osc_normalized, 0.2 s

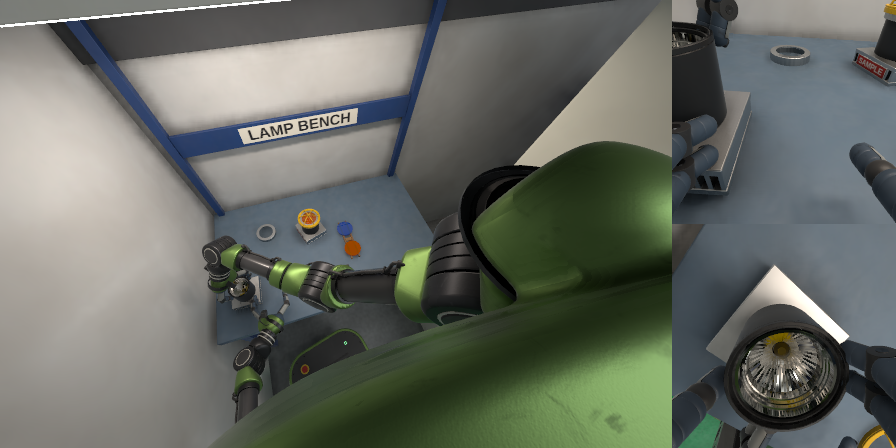R 485 168 108, 5 -8 -100, 53 -84 10, 74, tips 0 -45 145, 12 46 147, -12 47 147. L 410 83 55, 92 -22 -33, -25 -97 -3, 94, tips 0 56 146, 12 -55 147, -12 -54 147. Base. Camera 91 -32 953, 46 -26 -85, -49 -87 0

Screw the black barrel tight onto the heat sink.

[0.005, 0.001, -0.001, 0.003, 0.004, -0.588, 0.06, 0.000, 0.000, 0.000, 0.000, 0.000, 0.000, 0.000, 0.000, 0.000, 0.000, 0.000, 0.000, 0.000, 0.000, 0.000, -0.45, 0.000, 0.000, 0.000, 0.000, 0.000, 0.000, 0.000, 0.000, 0.000, 0.000, 0.000, 0.000]
